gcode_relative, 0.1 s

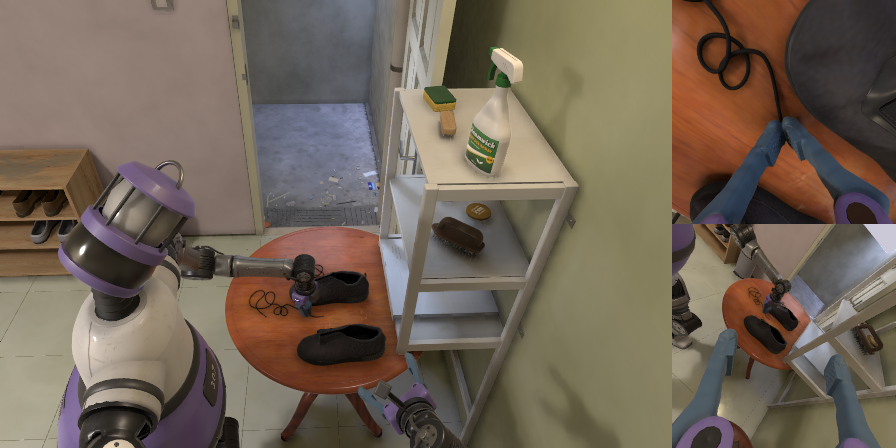R 536 -112 448, -16 89 -43, 87 33 36, 100. L 409 415 18, 0 0 -100, 63 78 0, 0. Camera 347 -615 1322, 11 74 -66, 99 -14 2

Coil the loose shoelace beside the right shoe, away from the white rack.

T2 G91 G1 X-0.7 Y-1.6 Z9.6 A0.0 B0.0 C0.0 S0.8
